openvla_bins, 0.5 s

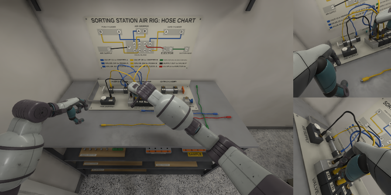R -71 -19 829, 9 36 93, -63 -70 34, 0, tips 22 51 152, 34 74 155, 10 60 153. L -364 102 680, 26 64 73, 5 74 -67, 35, tips 23 -20 140, 23 -96 141, 9 -54 92. Base. Head 0 45. Camera 666, 0 -71 -71

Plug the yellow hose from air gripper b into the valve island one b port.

128 123 124 128 128 128 0 125 105 138 130 141 132 130 144 134 128 128 128 128 128 128 52 129 121 123 130 135 124 128 128 128 128 128 128 128 128
